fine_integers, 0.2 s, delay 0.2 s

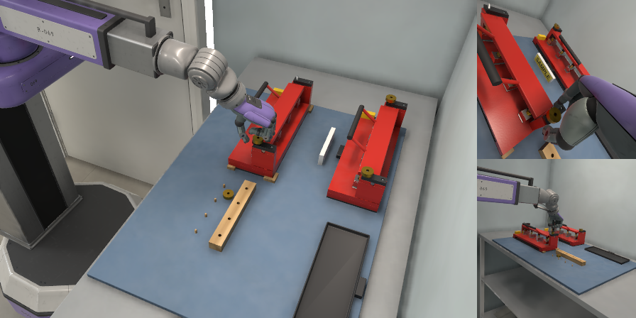R 707 96 128, -1 -2 -100, 86 51 -1, 17, tips 15 22 122, 15 73 123, 6 36 86, -9 31 76, -19 32 69. Base. Camera 1026 -629 820, -33 64 -69, 89 46 0
70667,9603,12797,15566,27272,-262,1723,1539,2230,12212,1545,7298,12313,628,3609,8614,-868,3127,7628,-1857,3164,6916,0,0,0

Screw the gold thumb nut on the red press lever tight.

70807,9589,12866,3355,31229,101,1715,1541,2242,12213,1470,7379,12297,644,3627,8568,-906,3168,7746,-1755,3232,7021,2,-1,-1
